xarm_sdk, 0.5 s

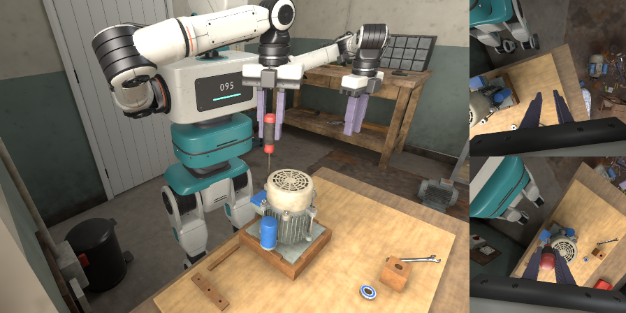R 365 -16 329, 0 0 -100, 82 57 0, 29. L 400 289 270, 0 0 -100, 0 100 0, 30. Base. Camera 808 -420 597, -73 49 -49, 57 82 -2
right.set_servo_cartesian([364.6, -15.8, 328.6, -180.0, 0.0, 125.0])
right.set_gripper_position(190)
left.set_servo_cartesian([399.6, 288.8, 269.8, 179.9, 0.0, 179.7])
left.set_gripper_position(197)
base.move(0.0, 0.0, 0.0)

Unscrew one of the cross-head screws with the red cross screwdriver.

right.set_servo_cartesian([364.3, -18.4, 326.7, -180.1, -0.1, 190.0])
right.set_gripper_position(2)
left.set_servo_cartesian([399.7, 288.6, 269.7, 179.9, -0.1, 179.8])
base.move(0.1, 0.0, 0.0)
